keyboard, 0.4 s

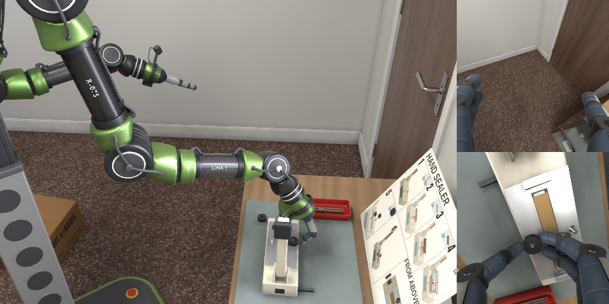R 141 923 845, -2 100 -1, -93 -2 37, 22, tips 0 -20 144, 12 18 146, -12 19 146. L -197 710 1350, 52 57 63, 77 0 -63, 126, tips 0 75 145, 12 -74 147, -12 -74 147. Base. Camera 1010, -2 60 80, 100 3 0

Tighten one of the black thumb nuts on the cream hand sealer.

R> d1 r1 q12 x2 thumb 0 1 0
